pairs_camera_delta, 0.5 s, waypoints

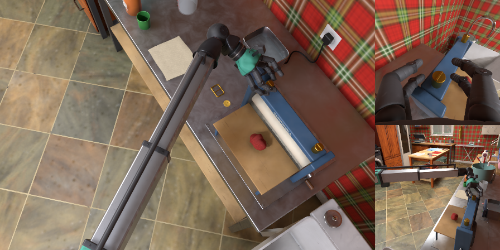R 288 -142 1116, 77 59 23, -44 76 -48, 57, tips 18 -37 147, 18 36 147, -18 36 146, -18 -36 146. Camera 1279, 0 -35 -94

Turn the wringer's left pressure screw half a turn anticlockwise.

position x=-3 y=+0 z=+0 rotation rx=+0.1 ry=-0.1 rz=+0.0 grip=-1 index index_x=+0 index_y=+0 index_z=+0 middle middle_x=+0 middle_y=+0 middle_z=+0 ring ring_x=+0 ring_y=+0 ring_z=+0
